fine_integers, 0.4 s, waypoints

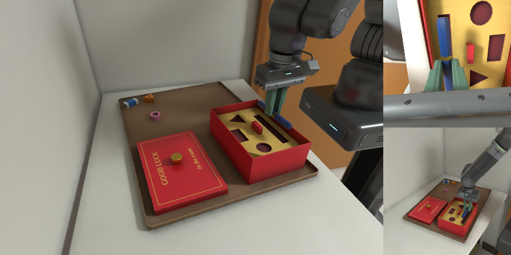R 377 60 116, 0 0 -100, 99 17 0, 15. Base. Camera 670 538 433, -14 -81 -58, -98 18 -2
37677,5998,11603,20262,23991,4,1463,0,0,0

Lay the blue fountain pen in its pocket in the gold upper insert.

37677,5998,10003,20178,24120,57,807,12,-43,1
